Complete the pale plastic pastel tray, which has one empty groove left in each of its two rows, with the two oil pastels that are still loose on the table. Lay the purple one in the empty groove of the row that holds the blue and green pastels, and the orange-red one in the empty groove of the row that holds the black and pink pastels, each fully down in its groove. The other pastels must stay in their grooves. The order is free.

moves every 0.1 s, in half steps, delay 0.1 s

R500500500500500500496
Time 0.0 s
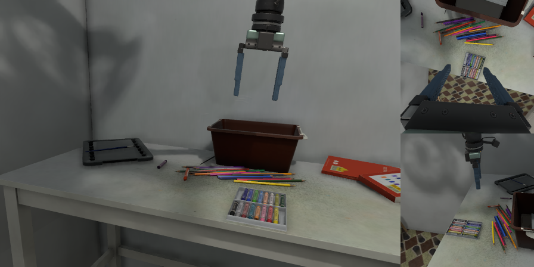C512 R530514410494599508599507487080e461448384

R491504506503500500500
R475512516507500498489
R457520527511502496500
R443526535516504495491
R433536542519504494500
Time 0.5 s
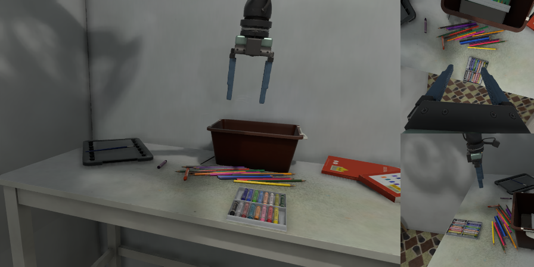C512 R523517414496599515599506487061e456449382

R428542546522502494490
R425546549524502495500
R425548549522504494491
R427550547523504493500
R428552546525504494490
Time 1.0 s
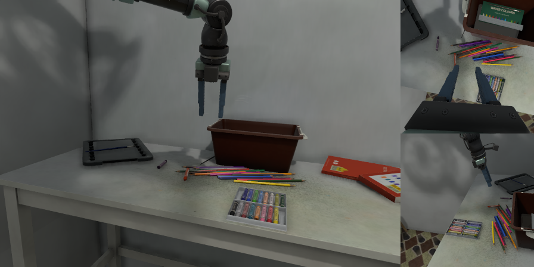C512 R502529427502594535599503485040e437453372

R428554546525504494500
R429556544522502494496
R432558544522502494500
R433558545523504493500
R436560544523504493500
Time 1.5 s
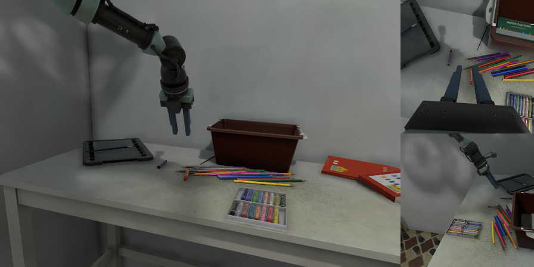C512 R483545439509583555598502482026e427458360

R438562546525504494500
R448560539522502494500
R461554531516502495500
R475544523514502495500
R486532515510502497500
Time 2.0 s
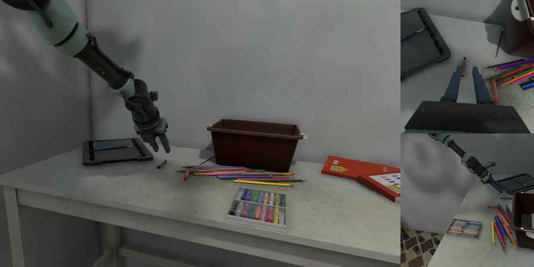C512 R468561450515570570598500479026e432468353

R494520505506500499500
R499508502
hold
hold
R500502503
R501514508
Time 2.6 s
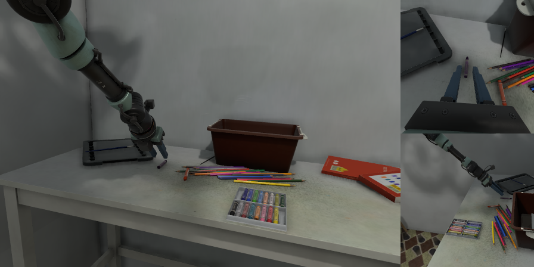C512 R467565451516568572598500479026e438473351

R502526514
R502530514
R502528511
R501520506
R502512501
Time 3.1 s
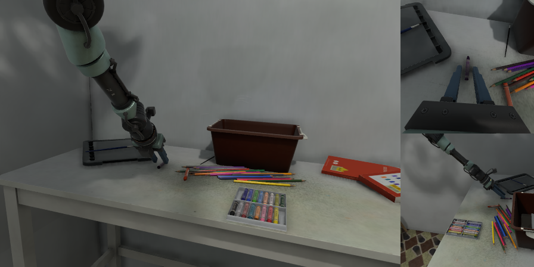C512 R467571454516568572598500479026e450475356

hold
hold
hold
R500500500500500500483
hold
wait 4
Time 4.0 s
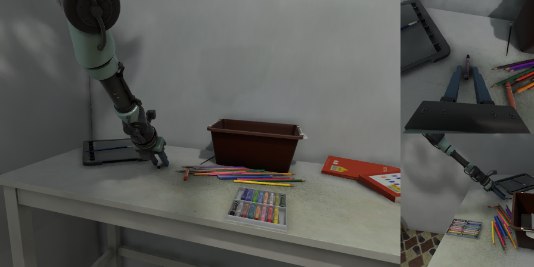C512 R467573454516568572598500479026e453475357

hold
hold
R500500500500500500497
hold
hold
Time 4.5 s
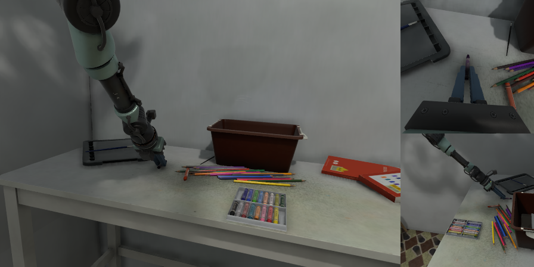C512 R467573454516568572598500479009e453475357

hold
R500486503
R503472500
R511462486
R525456471497502500500
R543458453494504501500e441490468
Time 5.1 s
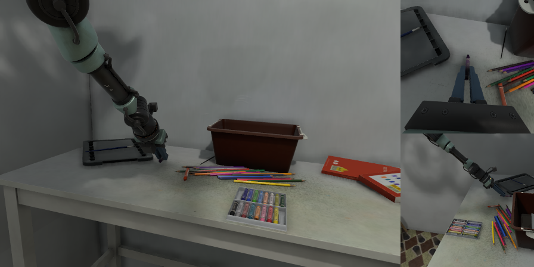C512 R469566452516568572598500479009e443473354

R557466438494504501500e458498463
R568472431494504501500e474504465
R568480431493504502500
R569486432493504502500
R569492432494502501500
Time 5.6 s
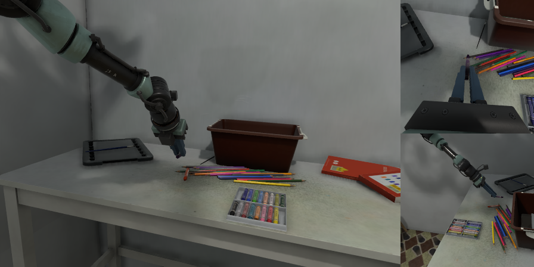C512 R486558435517572567597500475009e433473345

R569496429494502501500e512518474
R569500429493504502500e517520478
R569502429493504502500e522520481
R568506431493502502500e526518482
R568510431494502501500e532518484
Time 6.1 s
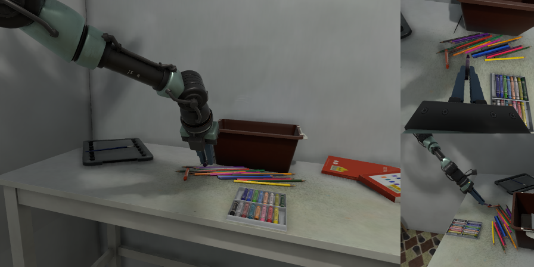C512 R505558415517576562596500473009e436477338

R566516432493504500500e536520485
R558520443493502502500
R547522455496502502500
R532522471497502500500
R518522486
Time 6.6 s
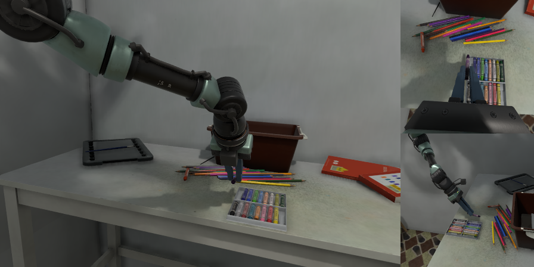C512 R521563400517580558596500471009e446482335

R506514495
hold
hold
hold
R502512507
R504524511498500499500e522508491
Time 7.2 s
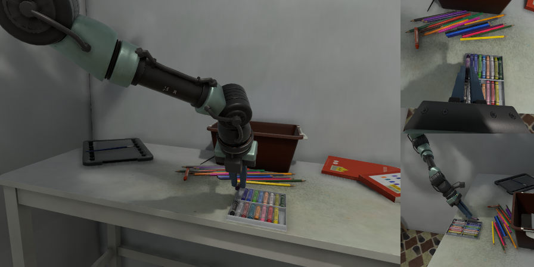C512 R522565399518580558596500471009e448483334

R504522511
R503516510
R504512505
R502506504500500500507
R500502503
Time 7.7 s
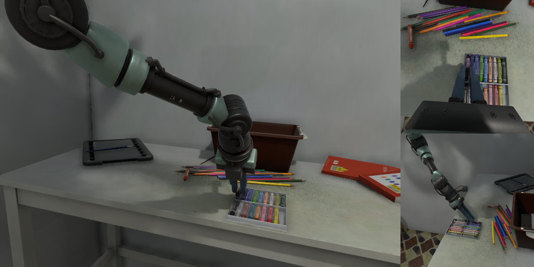C512 R523570401518580557596499471009e453485333

hold
hold
R497484500500498500500
R490468503502498501500
R474460515506494499500
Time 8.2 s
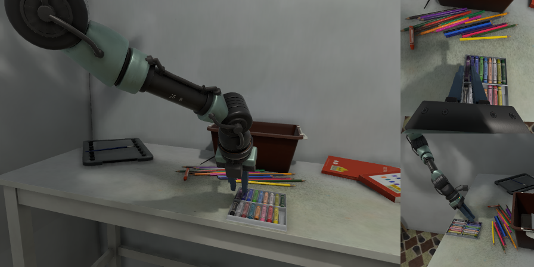C512 R523568402518580557596499471016e452484333

R453460532508490499510e462490501
R431470551511486498500e462488497
R417484563514484498500e466488499
R411496568515484496500e472490497
R414504568514484498500e484494495
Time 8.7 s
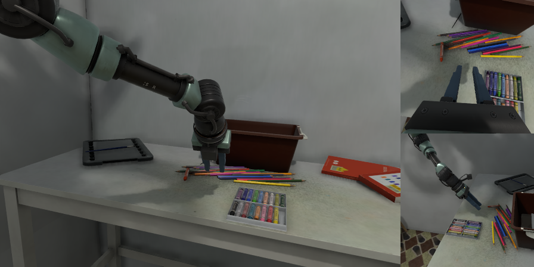C512 R506561414511574567598501483026e443481334

R425508559511486498500e495500496
R441514548510488497500e505504496
R462516534508492499500
R479516521
R492510511
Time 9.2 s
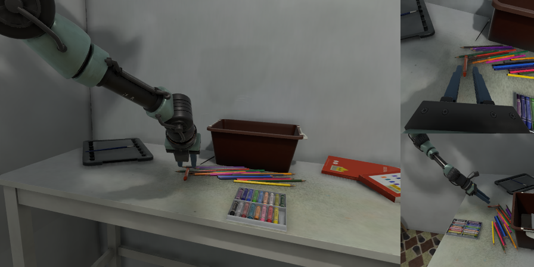C512 R489564427505567574600500493026e442481333

hold
R500500500
hold
R502502501
R502514507
R502528511
R500532513
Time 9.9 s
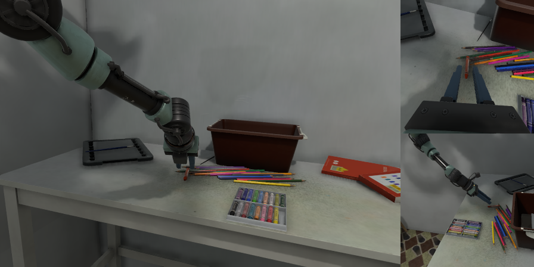C512 R488566429505567574600500493026e444482334

R502528511501500498500
R501518506
R500512503
hold
hold
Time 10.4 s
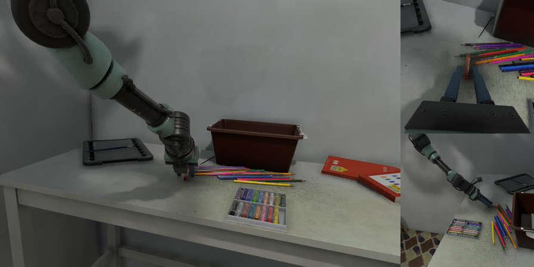C512 R489572431505566575600500493026e451483335

hold
R500500500500500500483
hold
hold
hold
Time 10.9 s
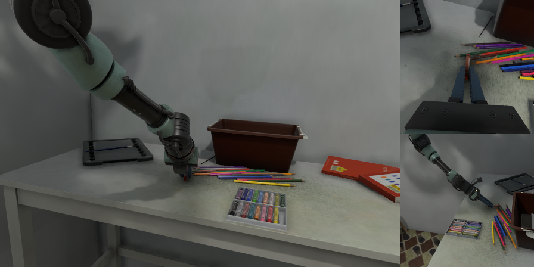C512 R489573431505566575600500493010e451484336

R500500500500500500497
hold
hold
R501486498
R504472495e482496491
R510462487499500502500e473494489
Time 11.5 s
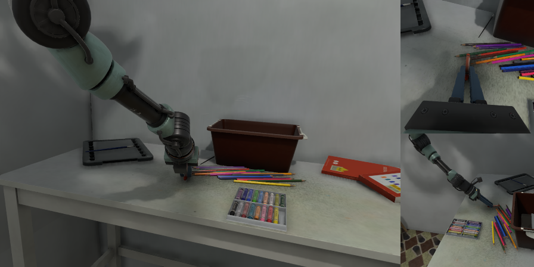C512 R489571431505566575600499493009e450483335

R525456474496502502500e465490493
R541458453493506502500e465490493
R553464437492508501500e473492492
R560472430490508500500e488496493
R563482427490508503500e499500494
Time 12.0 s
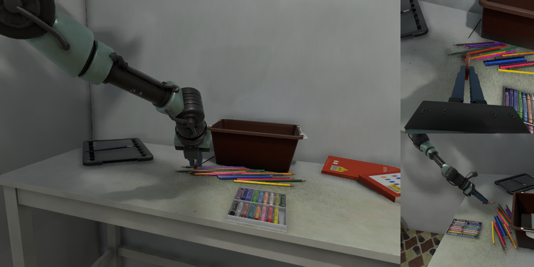C512 R497560421507570571599500489009e441481333

R566488427490508503500e508504499
R567492425489508502500e510502513
R567498425489508502500
R566502427492508501500
R566502427492508501500e529506515
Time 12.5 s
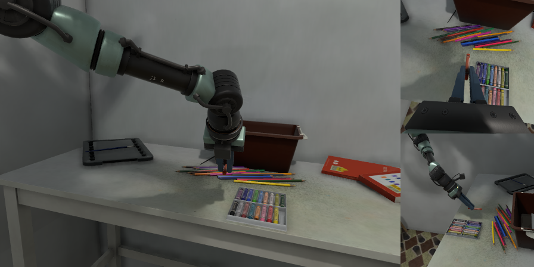C512 R516557400511577563598501482009e443482334

R564506426490508503500e535504524
R566512427489508502500e543508520
R563516430489508502500e546512505
R556520439492508501500e545512494
R543522453494506501500e541508496
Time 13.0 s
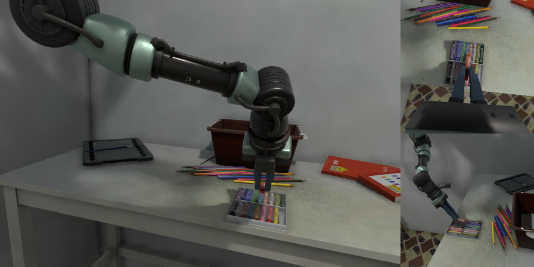C512 R534560380514582555597500474009e454484337

R530522470e532506494
R518522486497502500500
R508514496
hold
hold
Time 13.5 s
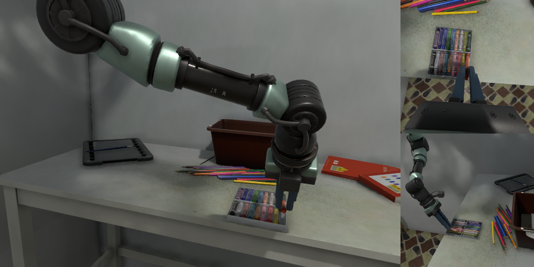C512 R542565373515584552596500471009e461486335

R501512506
R503524510
R503522510
R503516510
R502510507
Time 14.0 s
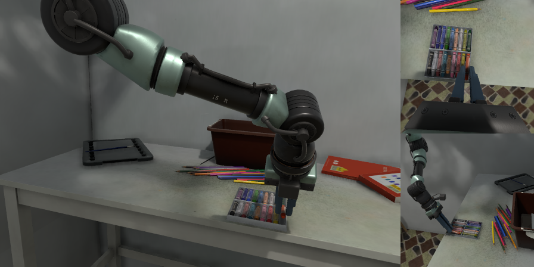C512 R542569375515584552596500471009e463486334

R500506503500500500507
hold
hold
hold
hold
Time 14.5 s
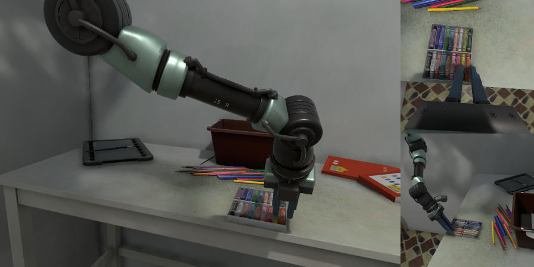C512 R542571375515584552596500471016e464486333

hold
R500482497
R497460490500500500521
R494438478e471492518
R488424466500500500540
R486422459e472486534
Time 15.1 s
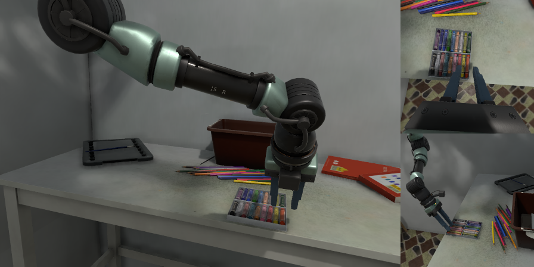C512 R542562373516584552596500471035e460485336

R487428458e480486533
R489444464e489488527
R492462474e499490524
R496482485e501496516
hold
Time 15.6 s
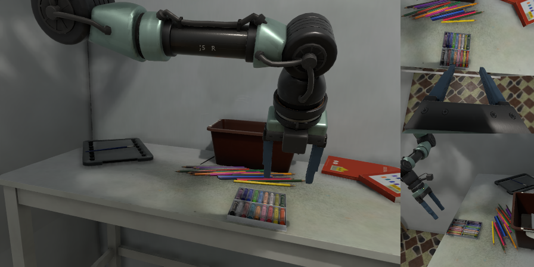C512 R538545363516584552596500471060e455481345

hold
hold
R500500500
hold
hold
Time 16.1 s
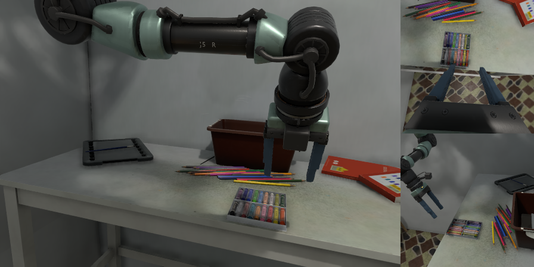C512 R538544362516584552596500471060e455481345

hold
hold
hold
hold
hold
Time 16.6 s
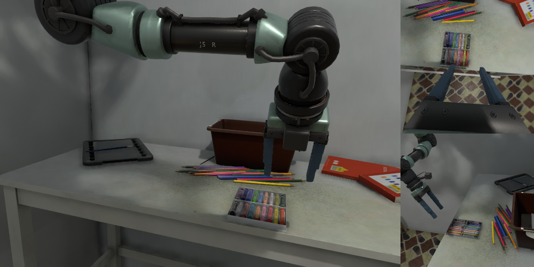C512 R538544362516584552596500471060e455481345

done
